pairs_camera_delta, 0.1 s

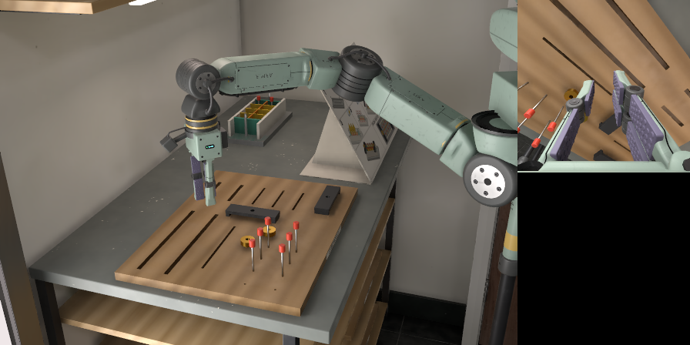R -106 44 1269, 4 91 42, -39 -37 84, 24. Base. Camera 690, -3 -91 -42

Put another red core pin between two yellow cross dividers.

position x=+30 y=+17 z=-39 rotation rx=-0.5 ry=-13.2 rz=-6.1 grip=+1 | base forward=+0 left=+0 turn_left=+0.0
